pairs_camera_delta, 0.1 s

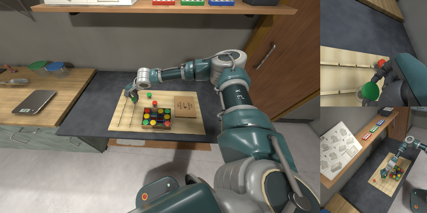R -166 -49 670, -1 61 80, -81 -46 35, 17, tips 15 25 124, 15 71 125, 6 44 68, -10 41 61, -21 40 55. Base. Head -21 52. Camera 608, 0 -61 -79

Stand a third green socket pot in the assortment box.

position x=+52 y=+18 z=-14 rotation rx=-0.1 ry=+0.8 rz=+0.3 grip=-15 thumb thumb_x=+1 thumb_y=+5 thumb_z=-1 index index_x=+0 index_y=-5 index_z=-1 middle middle_x=+0 middle_y=+0 middle_z=+0 ring ring_x=+0 ring_y=+0 ring_z=+0 little little_x=+1 little_y=+0 little_z=+0 | base forward=+0 left=+0 turn_left=+0.0
